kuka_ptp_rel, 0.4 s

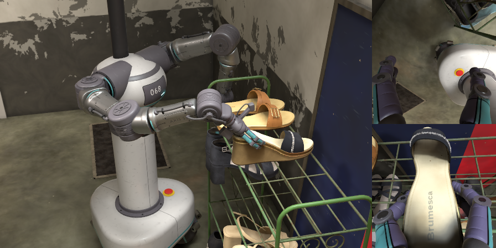R joints 91 27 110 56 -84 -63 68, 528 -104 754, 49 55 -68, 74 -67 0, 40, tips 0 -28 95, 8 24 97, -8 23 96. L joints 118 7 -11 129 -31 13 110, 220 240 488, 0 0 -100, 0 -100 0, 83, tips 0 50 96, 8 -49 97, -8 -49 97. Torso joints 11. Camera 981 -1048 1371, -51 71 -48, 82 57 -3

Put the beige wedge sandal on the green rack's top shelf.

R: PTP_REL {A1 -0.11, A2 0.35, A3 -0.09, A4 0.51, A5 0.03, A6 0.12, A7 0.16}
R: GRIP(30.2)
R: SET_thumb({thumb_x 0.0, thumb_y -37.5, thumb_z 16.6})
R: SET_index({index_x 0.0, index_y 31.0, index_z 12.9})
R: SET_middle({middle_x 0.0, middle_y 31.3, middle_z 13.7})
